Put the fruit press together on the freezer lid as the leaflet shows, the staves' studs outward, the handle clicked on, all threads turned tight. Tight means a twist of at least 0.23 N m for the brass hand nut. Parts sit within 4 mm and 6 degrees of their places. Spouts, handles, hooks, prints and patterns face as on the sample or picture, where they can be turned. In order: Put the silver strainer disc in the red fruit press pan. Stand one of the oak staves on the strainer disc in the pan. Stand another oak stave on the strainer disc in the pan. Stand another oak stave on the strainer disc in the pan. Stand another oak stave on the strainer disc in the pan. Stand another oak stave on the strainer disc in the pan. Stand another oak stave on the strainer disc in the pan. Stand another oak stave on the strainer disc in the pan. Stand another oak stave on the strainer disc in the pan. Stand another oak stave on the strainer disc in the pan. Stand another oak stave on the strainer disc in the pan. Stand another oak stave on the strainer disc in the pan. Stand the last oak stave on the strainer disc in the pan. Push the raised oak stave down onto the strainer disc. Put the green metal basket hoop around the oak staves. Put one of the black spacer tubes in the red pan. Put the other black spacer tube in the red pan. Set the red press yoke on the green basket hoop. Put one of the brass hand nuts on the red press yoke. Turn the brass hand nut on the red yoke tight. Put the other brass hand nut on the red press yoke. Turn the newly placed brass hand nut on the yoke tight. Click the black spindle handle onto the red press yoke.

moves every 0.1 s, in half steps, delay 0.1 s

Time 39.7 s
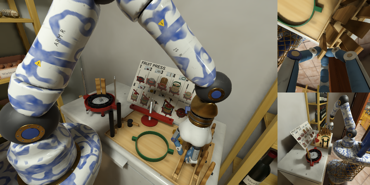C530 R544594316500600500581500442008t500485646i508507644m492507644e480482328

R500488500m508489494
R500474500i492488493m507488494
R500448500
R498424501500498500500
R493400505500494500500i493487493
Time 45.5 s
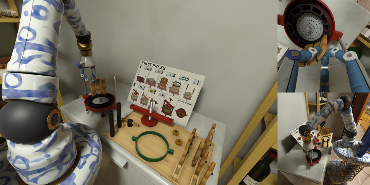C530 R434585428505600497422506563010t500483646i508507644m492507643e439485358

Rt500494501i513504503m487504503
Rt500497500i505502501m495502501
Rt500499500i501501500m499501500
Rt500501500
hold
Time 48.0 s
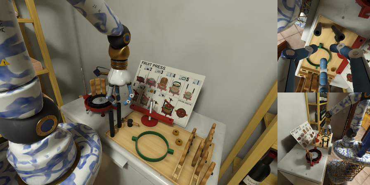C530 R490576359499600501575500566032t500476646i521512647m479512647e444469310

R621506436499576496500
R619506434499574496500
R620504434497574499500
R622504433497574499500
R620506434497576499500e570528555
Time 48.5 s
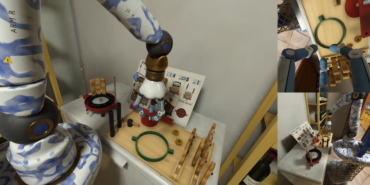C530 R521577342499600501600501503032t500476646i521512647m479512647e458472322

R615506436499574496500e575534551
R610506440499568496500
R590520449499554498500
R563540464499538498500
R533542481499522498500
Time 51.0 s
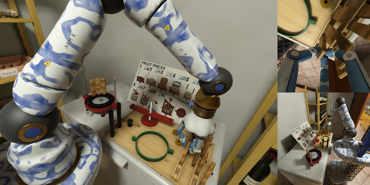C530 R550594324500600500582500442008t500484646i508507644m492506644e483486334

R500450500
R500424500
R500400500t500514493i497491496m503491496
R498382505t500515492i496489495m504490495
R488382524498492501500t500517491i494488494m506489494
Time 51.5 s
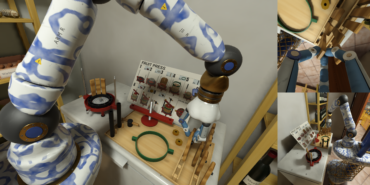C530 R550575324501600500582500442008t500484646i508506644m492506644e474480330

R475392548497484503500m506488494
R460422581497474503500t500516492i494488494
R449456604497466503500
R440480614498460505500
R434490614498460505500t500516491i495487494m505488494
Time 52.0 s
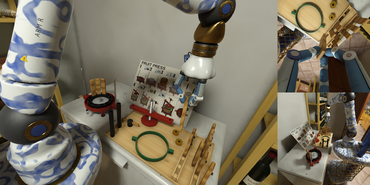C530 R541555343499600498592500461008t500484646i508506644m492506644e463475329

R428494610500460504500
R423494603500460504500t500515492i498489496m502489496
R416492602501458504500t500514493i499490497m501491497
R413492599501460502500t500516492i497489496m502489496
R409492594501460502500t500514493i499491497m501491497
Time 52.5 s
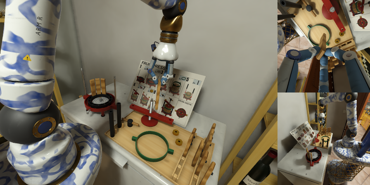C530 R521553371498600496600502497008t500483646i508505644m492505644e455474330

R408492592501460504500m500491498
R406492591503460503500t500515492i498490496m502490496
R403494590503460503500t500517491i496488495m504489495
R404494587503460503500t500516492i498490497m502490497
R404492587501460504500t500514493i499491498m501492498
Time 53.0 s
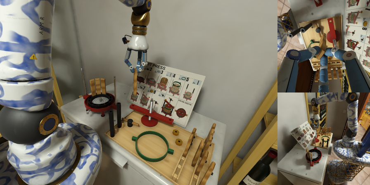C530 R496551396498600496594503533008t500484646i508505644m492505644e450474334

R403492588501460504500t500513493i500492498m500492498
R404494587503460503500t500515492i498490497m501491497
R406494586503460503500t500518490i497489495m503489495e478518551
R410494580501462502500t500519489i495488494m505488494
R422494570501468502500t500518490
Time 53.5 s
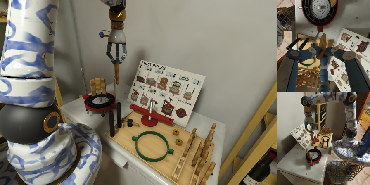C530 R471549419498600496575505566008t500484646i508505644m492505644e445478347

R437496555503476501500i496488495m504488495
R458496537503484501500
R476498522503490501500t500516492i499490497m501490497
R489498511501494502500t500513494i500492498m500492498
R497500503501498502500
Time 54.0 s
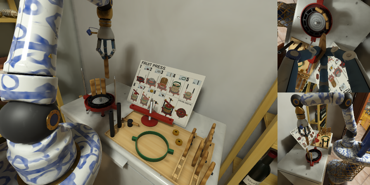C530 R458548430498600496563504578008t500484646i508505644m492505644e443482353

hold
Rt500515492m500492498
R502498499
hold
R500506500
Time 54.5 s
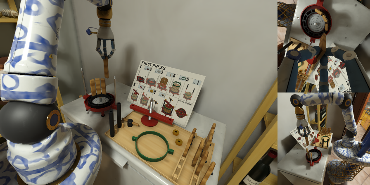C530 R458548431497600496563505578008t500484646i508506645m491505645e443482353

R499520503502500499500
R500544504
R501570502
R501588502
R500596500t500516492i498490497m502491497
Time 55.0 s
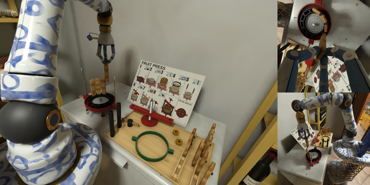C530 R458560431497600497563504578008t500484646i508506645m491505645e443483355

R500584500t500517491i497489496m503489496
R500564500t500518490i495488494m505488494
R500542500502498499500
R499528498t500516492i498490497m501490497
R499522498t500513494i500492498m500492498
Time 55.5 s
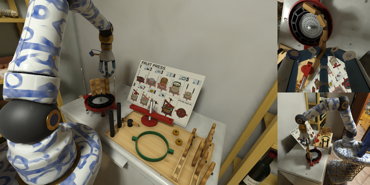C530 R458578431498600497562504578008t500484646i508505644m492505644e443486359

R500524500
R500524500t500514493
R500524500t500516492m500492498
R500520500
hold
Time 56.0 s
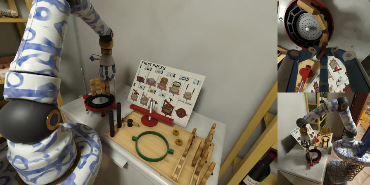C530 R458584431498600497562503578008t500483646i508505645m491505645e444487361

Rt500514493
Rt500515492i499491497m501491497
Ri500492498m500492498
Rt500508497i500496499m500496499
R500498500t500500501i500500501m500500501
Rt500499500i501500500m499500500
Rt500499500i502501500m498501500
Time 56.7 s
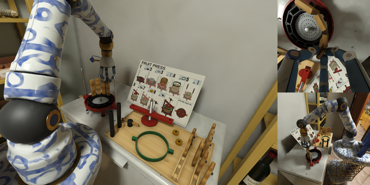C530 R458585431498600497562503578011t500481647i509506645m491506645e444487361

Rt500498499i503501500m497501500
Rt500498499i503501500m497501500
Rt500495499i508503501m493503501
Rt500497500i507503501m493503501
Rt500499500i506503501m494503501
Ri504502501m496502501
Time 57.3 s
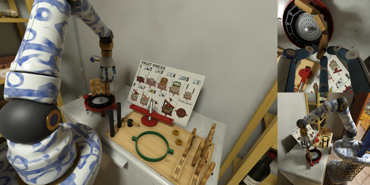C530 R458585431498600497562503578024t500477646i516509646m484509646e444487361

R502494499t500499501i504502501m496502501
R502482499t500499500
R506464498500502500500
R519444495500506500500t500499500
R547442489499514498500
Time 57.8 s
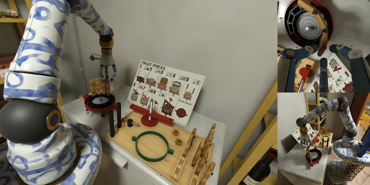C530 R459579431498600498563503578030t500477646i520512647m480511647e444486358

R587466482501524497500
R619492475501534497500
R633502467501540497500
R631506457501540497500
R626506444501540497500
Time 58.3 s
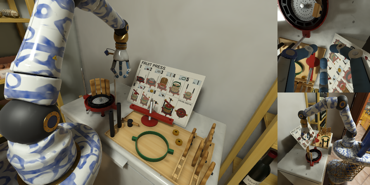C530 R486574425499600499582501558031t500476647i520512647m480512647e453485356

R620506432501542497500
R613506419501544497500
R604506408501544497500
R595506400499544498500
R591504395500544500500
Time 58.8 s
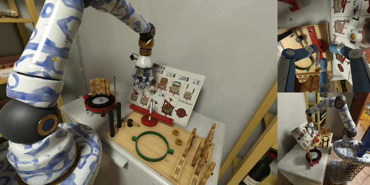C530 R516575404500600501598500522031t500476647i520512647m480512647e462483349

R586506393500542500500
R584506388500544500500
R582504388499544498500e529504485
R583504390497542499500
R583506390497542499500
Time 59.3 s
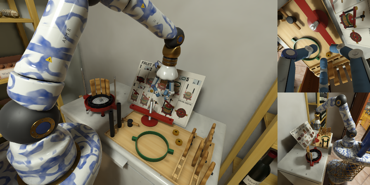C530 R538577375500600501598500482031t500476647i520512647m480512647e470483344

R583508390500542500500
R582506388500542500500
R575512399499538498500
R559528423499530498500
R540540447499520498500
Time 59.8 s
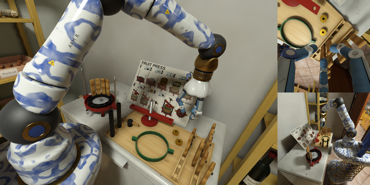C530 R559580347500600500585500448031t500476647i520512647m480512647e484489340

R519540476499510498500
R504528494
R500514500
hold
hold
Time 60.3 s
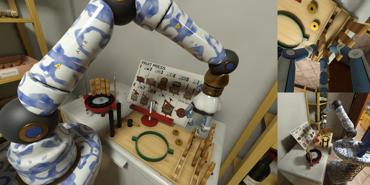C530 R563587342501600500581500442031t500476647i520512647m480512647e488492340

R498498501
hold
hold
R500514500
R497528499t500503500i497498500m503498500
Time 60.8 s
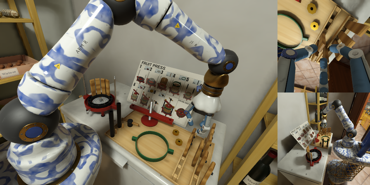C530 R563587342501600500582499442031t500476647i520512647m480512647e488492340

R499536498t500509500i492496500m508496500
R499532498499500503500t500512500i489494500m511494500
R500520500t500503499i496498498m504498498
R499508503500500500500t500507497i491494495m510494495
R498502501t500512493i486490490m514490490
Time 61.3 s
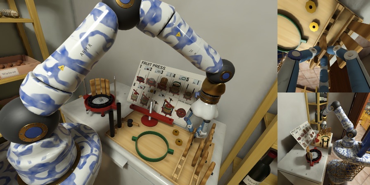C530 R563594341500600500581500442015t500483647i513508646m487508647e490494341

R500500500t500515493i484489490m516489490
Rt500515493i487490492
Rt500515492i490490493m510490493
Rm509490493
Ri492490493m509489493
R500498500
R500488500t500514493i492489494m508488493
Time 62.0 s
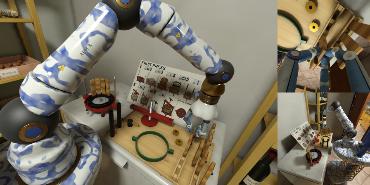C530 R563594341500600500581500442007t500485646i507507644m492507644e490494341

R500472500
R498446501
R493426503500494500500i493488493
R465424520500472500500
R431434539499446498500t500515492i494488494m507488494
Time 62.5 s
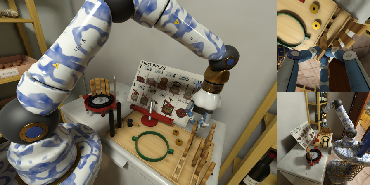C530 R560580343500600500586500449007t500484646i508506644m492506644e483488339

R404448557499426498500
R392460564498416501500
R388468565498412501500
R386468566498410501500t500516491i495488494m505488494
R384468567498410501500
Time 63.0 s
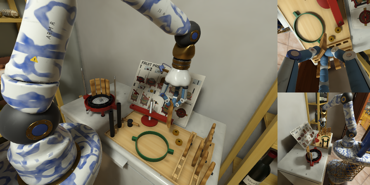C530 R532569359502600500598498520007t500484646i508506644m492506644e462475330

R386468566498410501500
R387468568499412503500
R387468568499412503500t500517491i496488495m504488495
R384468567498412501500
R384468567498410501500
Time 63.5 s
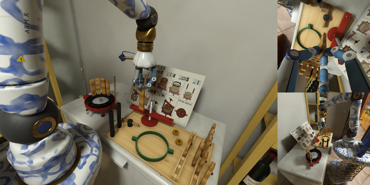C530 R503561377503600500553498585008t500484646i508505644m492505644e449471321

R384468567496410501500
R388468567496412501500
R387468568498410501500
R386468566498412501500
R386468566496412501500i497488496m503488495
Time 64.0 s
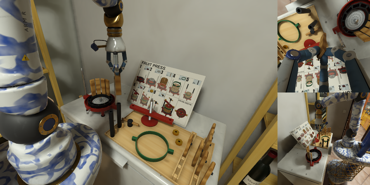C530 R473552395504600500474502597008t500484646i508505644m492505644e444470320

R387470568496412501500
R389470567496412501500
R390468565496414501500
R393470563498416501500
R402476558498422501500
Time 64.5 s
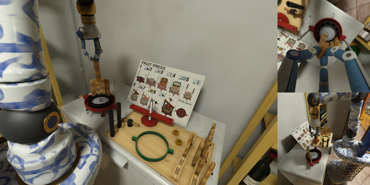C530 R443544412505600499413505548008t500483646i508505645m492505644e441473332

R423494546498438501500
R444516534499456503500
R468528518499476503500
R489526506t500518490i497488495
R500514500
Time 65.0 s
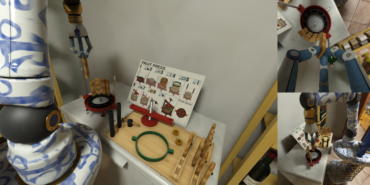C530 R430547420505600499401505515008t500483646i508505645m492505644e440476341

hold
R502500499502500499500
hold
hold
R500514500499500503500
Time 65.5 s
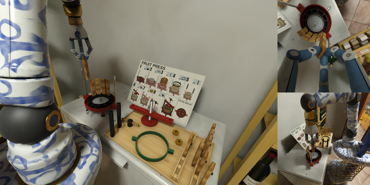C530 R430548420505600500401505515008t500484646i508505645m492505644e440475340

R500532500498500505500
R500558500
R500580500e495506515
R500592500501500502500
R500594500
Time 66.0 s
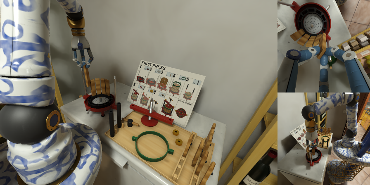C530 R430564420503600499401503515008t500484646i508505645m492505644e440477344

R500576500
R500552500
R499534498
R500526500
R500524500
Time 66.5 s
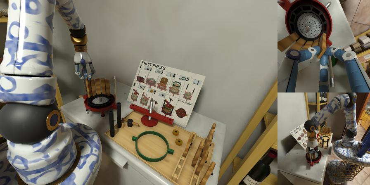C530 R430579420502600499401502515008t500484646i508505645m492505644e440479349

R500524500
R500524500
R500522500
R500514500
hold
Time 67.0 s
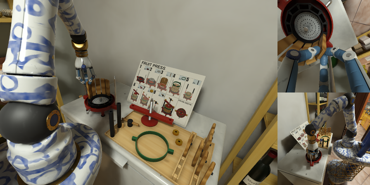C530 R430585420502600499401502515008t500484646i508505645m492505644e440481351

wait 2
Rt500510496i498495498m502495498
R500498500t500499500i499500500m501500500
Ri501500500m499500500
Rt500499500i502500500m498500500
Rt500499500i503501500m497501500
Rt500498500i503501500m497501500
Rt500496499i505502500m495502500
Rt500497499i503501500m497501500
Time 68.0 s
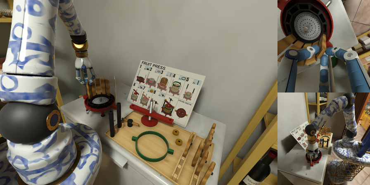C530 R430584420502600499401502515015t500480647i511507645m489507645e440481351

Rt500499500i505503501m495502501
R502498499t500499500i506503501m494503501
R502488499t500499501i506503502m494504502
R501474497500502500500i505502501m495503501
R505452492500506500500i503502501
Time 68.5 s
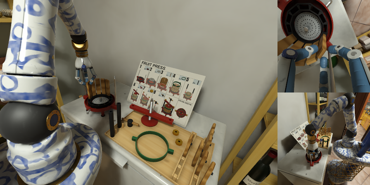C530 R430583420502600499401502515028t500477646i518511646m482511646e440480350

R516438481500516500500
R543452454500540500500
R564476427500564500500
R582492410503578501500
R588498405503584501500
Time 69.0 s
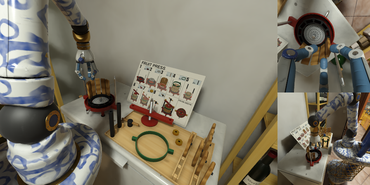C530 R440572409502600500412502548031t500476647i520512647m480512646e442473333

R595498405500588500500
R599498410498590501500
R601500415498590501500
R607500420498590501500
R609500425498588501500
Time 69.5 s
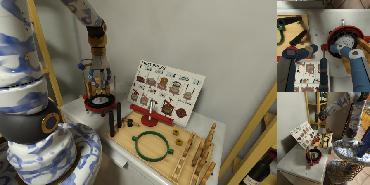C530 R466572385500600501475499597031t500476647i520512647m480512646e443470316

R612498428499590498500
R613500432499590498500
R615498436497588499500
R618498439497588499500
R620500438497590499500
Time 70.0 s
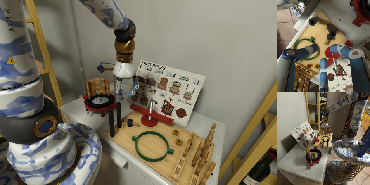C530 R495572366499600501553500585031t500476647i520512647m480512646e447470315

R621500436497590499500
R619500436497590499500
R620500438499590498500
R620500438499590496500
R619500436497588499500e565528548
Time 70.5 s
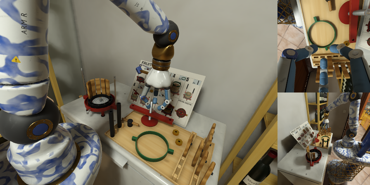C530 R526571350499600501598501518031t500476647i520512647m480512646e460473324

R618502439497588499500
R611516443499582498500
R598534448499572496500
R568556464499550496500
R536570482499526498500
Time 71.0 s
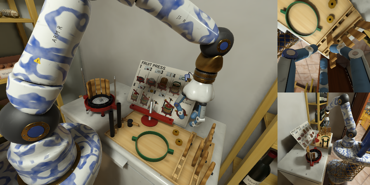C530 R553576334499600500586501449031t500476647i520512647m480512646e479484334

R514560493499510498500
R506538498
R500518500
hold
hold
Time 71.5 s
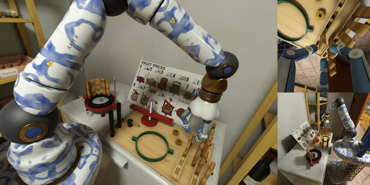C530 R556587333500600500582500442031t500476647i520512647m480512646e484487336

hold
R500514500
R502528499t500503500i498498500m502499500
R502534499t500509500i493495500m506496500
R500532500t500512500i489494500m510494501
